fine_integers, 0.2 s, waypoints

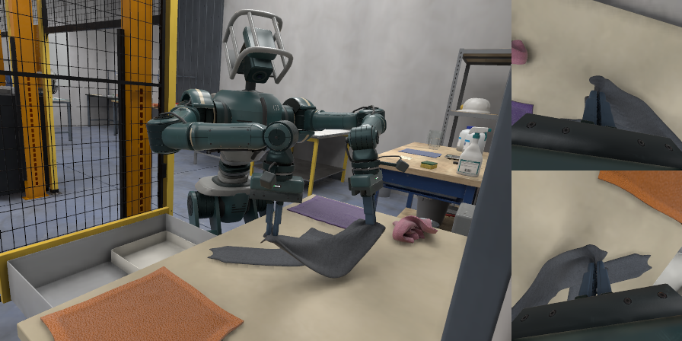R 565 -196 276, 1 0 -100, -53 -85 -1, 4. L 588 88 275, 22 11 -97, 43 -91 -1, 3. Base. Camera 1120 -565 568, -85 48 -24, 47 88 8
56485,-19557,27642,-30160,8696,-182,387,58809,8832,27508,-29851,-6651,-3749,336,0,0,0

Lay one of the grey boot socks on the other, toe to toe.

54403,-20682,27742,-30312,8311,-63,574,55979,7826,27611,-29751,-7035,-3600,22,-1,0,0
